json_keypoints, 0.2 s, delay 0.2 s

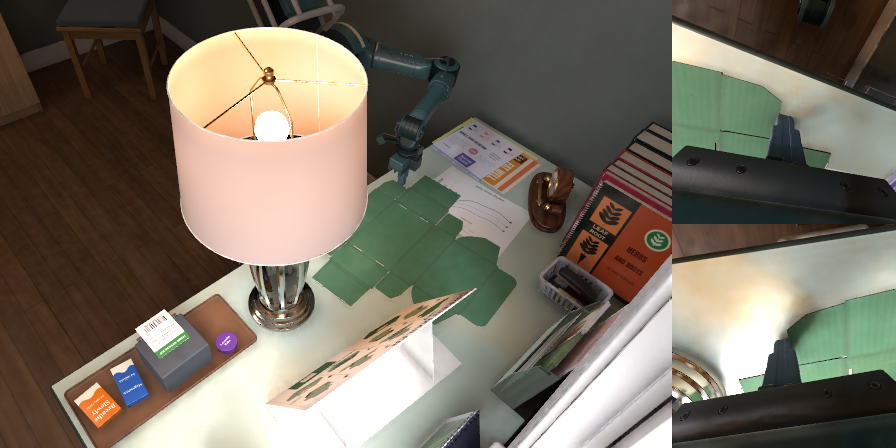R 435 -267 13, 0 -3 -100, -5 100 -3, 0. L 417 104 13, -1 3 -100, -7 100 3, 0. Base. Camera 1052 -916 1136, -43 50 -75, 72 70 5
{"right": {"points": [434.9, -263.1, 132.6, 435.7, -276.6, 12.9, 434.6, -256.7, 12.4]}, "left": {"points": [418.0, 100.4, 132.5, 415.8, 114.3, 12.9, 417.2, 94.3, 12.2]}, "base": [0.0, 0.0, 0.000]}

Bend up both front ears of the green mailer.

{"right": {"points": [434.8, -253.9, 153.8, 435.8, -265.8, 34.0, 434.7, -245.8, 33.7]}, "left": {"points": [418.1, 92.3, 155.0, 416.1, 104.5, 35.2, 417.5, 84.5, 34.8]}}
